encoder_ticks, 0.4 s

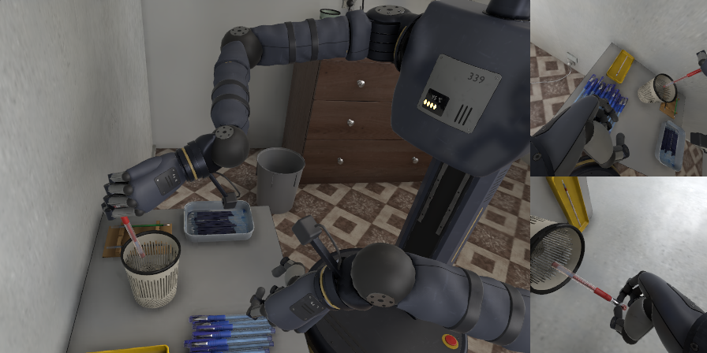R joints 78 34 -97 89 4 -66 20, 720 -214 840, 60 -71 -37, 76 65 -1, 1, tips 17 34 106, 19 55 108, 6 45 63, -10 43 56, -22 41 51. L joints 52 35 -60 94 73 -60 85, 550 25 773, -28 -81 -52, -80 -11 60, 12, tips 17 -28 106, 17 -66 108, 6 -44 74, -10 -41 66, -21 -39 59. Torso joints 562. Camera 827 316 1263, -52 -63 -58, -81 58 10
2940,2430,943,3066,2088,1301,2276,1,17,34,106,19,55,108,6,45,63,-10,43,56,-22,41,51,2639,2448,1369,3118,2878,1367,3010,12,17,-28,106,17,-66,108,6,-44,74,-10,-41,66,-21,-39,59,562

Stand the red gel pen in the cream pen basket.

2875,2393,915,3029,2011,1293,2347,0,18,41,104,20,49,104,6,45,63,-10,43,55,-22,42,52,2639,2448,1368,3118,2878,1367,3010,12,17,-28,106,17,-66,108,6,-43,73,-10,-41,66,-21,-39,59,562
